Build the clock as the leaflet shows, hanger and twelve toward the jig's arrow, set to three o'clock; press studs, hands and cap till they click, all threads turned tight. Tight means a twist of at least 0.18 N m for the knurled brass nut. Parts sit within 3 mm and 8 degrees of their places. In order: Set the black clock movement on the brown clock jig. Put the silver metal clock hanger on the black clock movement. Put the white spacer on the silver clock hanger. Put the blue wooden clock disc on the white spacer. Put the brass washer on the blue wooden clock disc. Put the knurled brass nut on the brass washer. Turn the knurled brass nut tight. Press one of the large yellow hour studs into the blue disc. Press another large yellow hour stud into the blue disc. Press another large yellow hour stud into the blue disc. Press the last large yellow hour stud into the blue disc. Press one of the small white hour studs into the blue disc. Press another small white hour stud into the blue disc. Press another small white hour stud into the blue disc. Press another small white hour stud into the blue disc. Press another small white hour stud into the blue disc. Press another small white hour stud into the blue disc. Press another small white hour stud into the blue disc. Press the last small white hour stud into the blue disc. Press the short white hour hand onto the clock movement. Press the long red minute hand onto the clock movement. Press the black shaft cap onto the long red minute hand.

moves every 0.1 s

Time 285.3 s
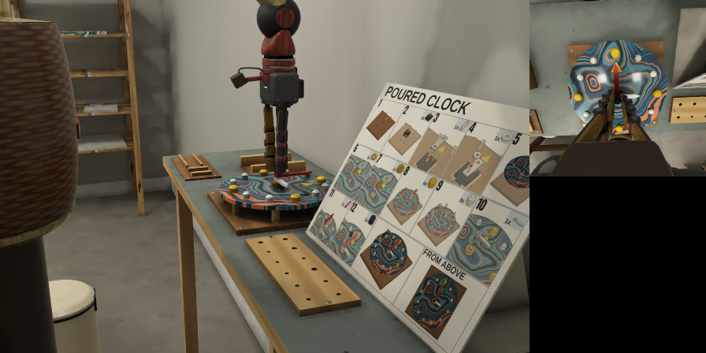C515 R506563515500600500531500405013e461400501

R498510499
R498506499
R498502499
R498500499
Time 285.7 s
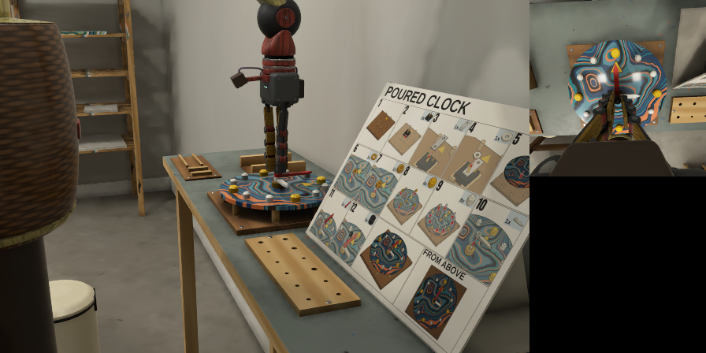C515 R506563515500600500531500405013e461400501

R498499499
hold
hold
R498497499
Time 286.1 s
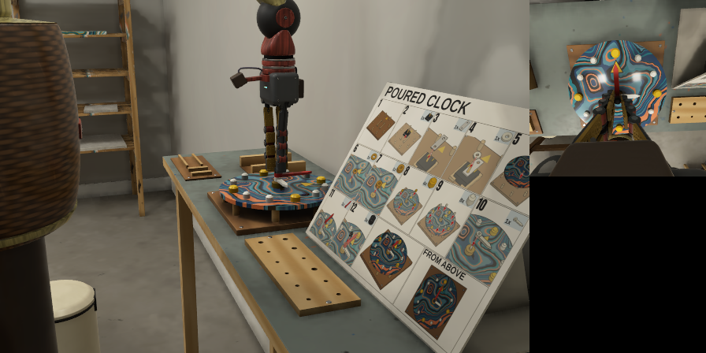C515 R506563515501600500531500405013e460400501

R499496499
hold
R499496499
hold
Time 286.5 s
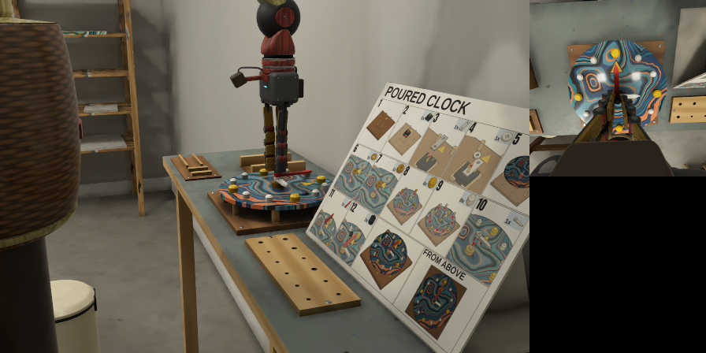C515 R506562515500600500531500405013e460399501

hold
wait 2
R499499499
R499500499
hold
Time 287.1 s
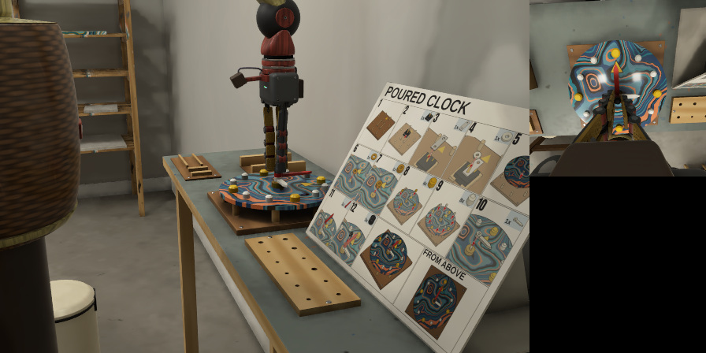C515 R506563515501600500531500405013e460400501

hold
R499499499500500500513
hold
hold
hold
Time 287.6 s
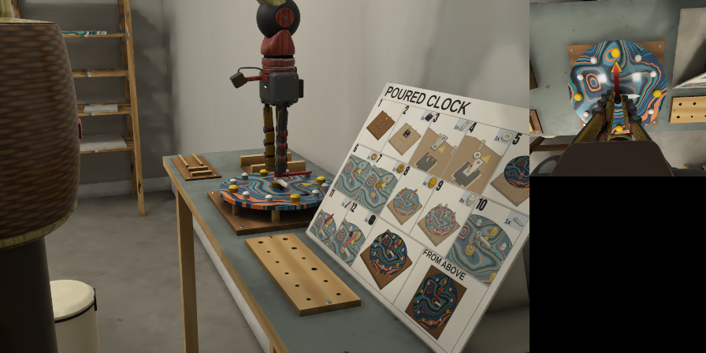C515 R506563515501600500531500405015e460400501

hold
hold
R499493499
R499485499
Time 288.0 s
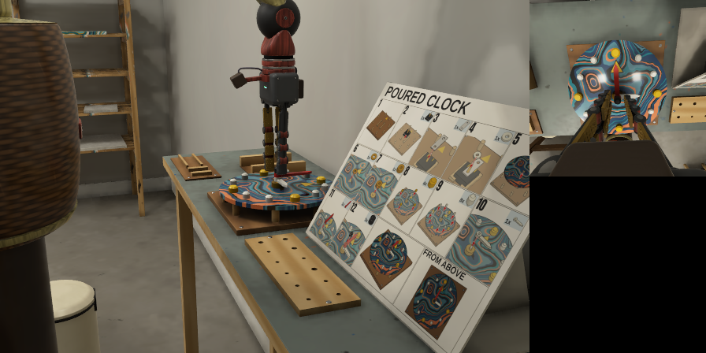C515 R506562515500600500531500405026e460399501

R498475499500500499524
R494467498
R489462496
R484460494
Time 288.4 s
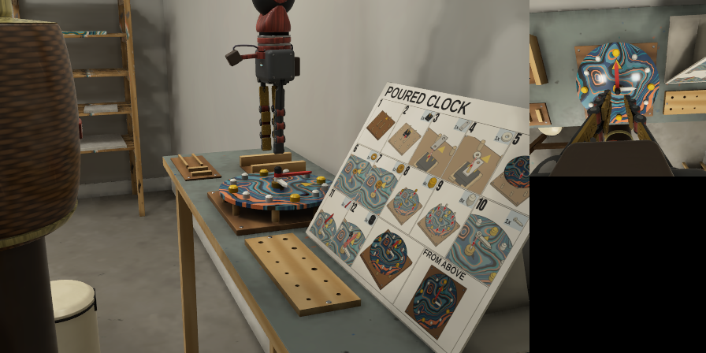C515 R504550514502600500531499405026e454389499

R481464493500500501500
R482470493
R486478494
R490484496
